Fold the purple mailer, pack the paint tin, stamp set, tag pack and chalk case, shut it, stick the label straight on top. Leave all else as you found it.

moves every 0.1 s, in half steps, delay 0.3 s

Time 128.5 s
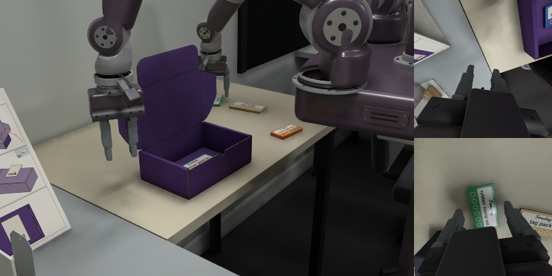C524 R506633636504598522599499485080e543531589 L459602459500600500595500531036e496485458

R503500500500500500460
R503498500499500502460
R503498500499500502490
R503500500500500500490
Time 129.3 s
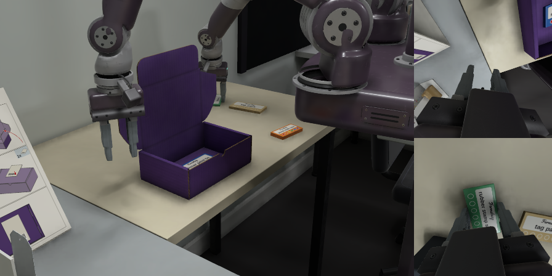C524 R507635636504597522599500485055e543531589 L459602459500600500595500531036e496485458

R507384485505488506500
R513418467502470504500
R516454449502452501500
R519480444500444500500
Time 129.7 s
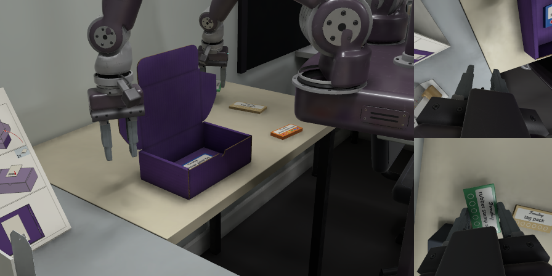C524 R507619636500597525599504487055e545516587 L459602459500600500595500531036e496485458

R518492441498444499500
R521498438498442499500
R521498438497442500500
R521498438497442500500
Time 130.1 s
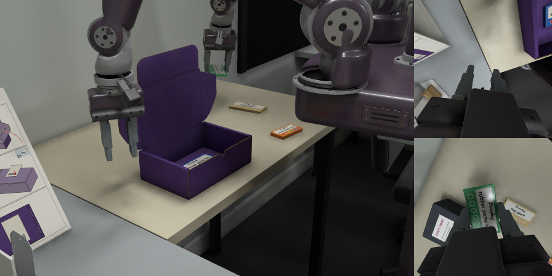C524 R509607627490596526598506518055e550499582 L459602459500600500595500531036e496485458

R519498439500442500500
R521498438500442500500
R521498438498442499500
R522498436498442499500
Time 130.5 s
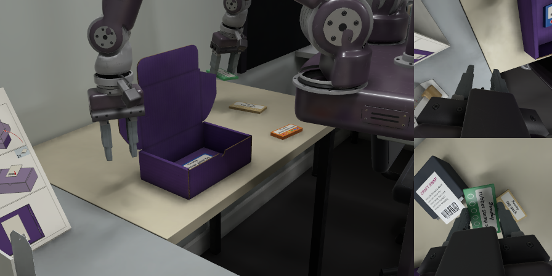C524 R514607612479596518579506561055e554492577 L459602459500600500595500531036e496485458

R523498437499442502500
R523498437500442500500
R522498439501442498500
R524498437501442498500
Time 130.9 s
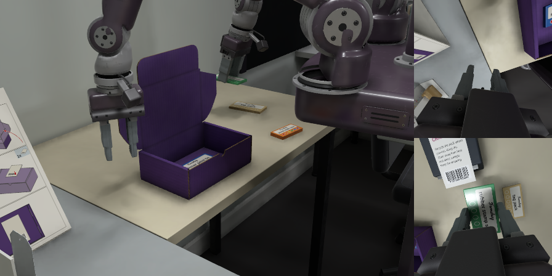C524 R517607600475596510551505586055e558490574 L459602459500600500595500531036e496485458

R525500438501442498500
R525498438501442498500
R526498437501442498500
R525498438501444498500
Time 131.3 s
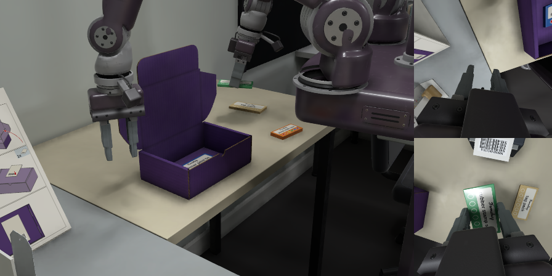C524 R522607587473596500511503599055e564490567 L459602459500600500595500531036e496485458

R523500437501442498500
R519500434501444498500
R512500426501444498500
R496500414501448498500
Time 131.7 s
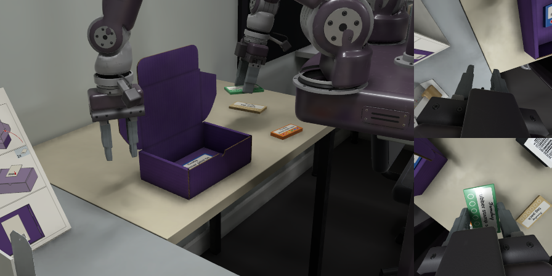C524 R526607574477597491468501595055e568490561 L459602459500600500595500531036e496485458

R476500403501456498500
R454502403500472500500
R434502408499488502500
R425502411
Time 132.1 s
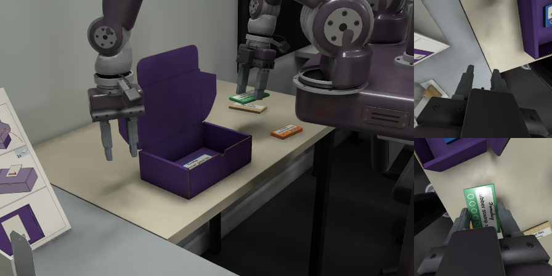C524 R528607557483597485433500574055e567489553 L459602459500600500595500531036e496485458

R424502413
R424502413
R422500411
R424500413
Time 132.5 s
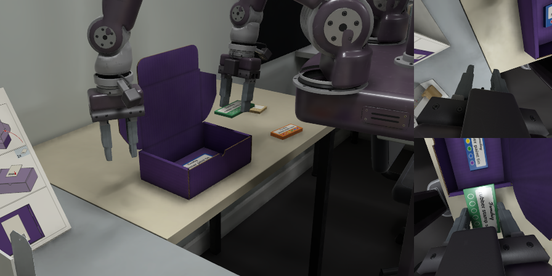C524 R513608535487598484423500564055e554492540 L459602459500600500595500531036e496485458

R429502419
R456500448
R485498483
R498498499
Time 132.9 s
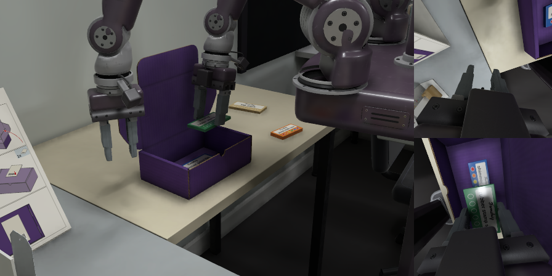C524 R499609518487598484423500564055e547496532 L459602459500600500595500531036e496485458

R502498501
hold
hold
R500498500
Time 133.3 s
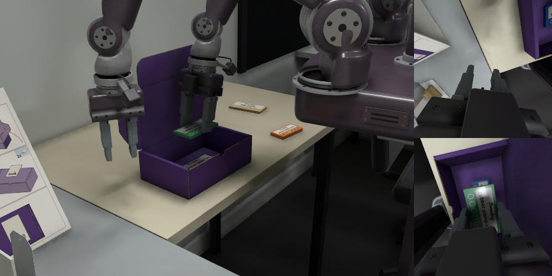C524 R493609512486597483423500564055e544499528 L459602459500600500595500531036e496485458

hold
hold
hold
R501536498
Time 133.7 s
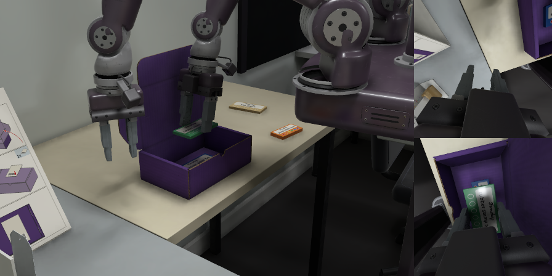C524 R492609511486597483424500564055e544499528 L459602459500600500595500531036e496485458

R502572497
R501584498
R501576498
R503560500
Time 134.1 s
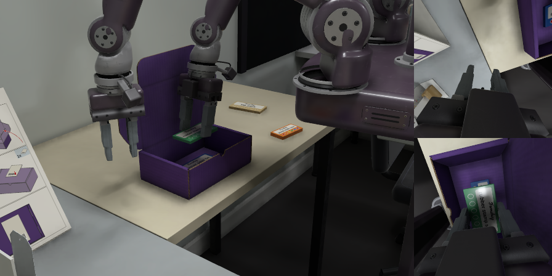C524 R493615511486598483424501564055e543501528 L460602459500600500595500531036e496485458

R504540501
R503520502
R502504501500500500515
R502498501
